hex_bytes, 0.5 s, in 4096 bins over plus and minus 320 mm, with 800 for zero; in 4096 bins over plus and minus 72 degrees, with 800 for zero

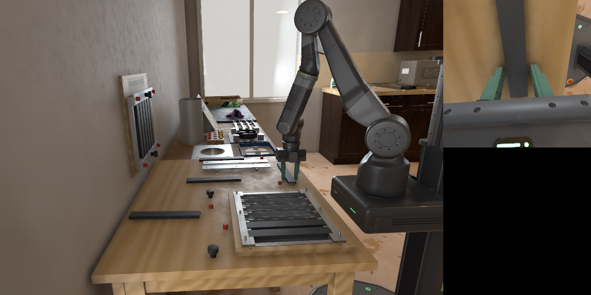R 266 449 1057, 0 100 0, 100 0 2, 40. Base. Camera 464, -1 29 96, 100 3 0

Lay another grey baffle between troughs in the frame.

7FB7FB7A97FE7FE800FF3800800800
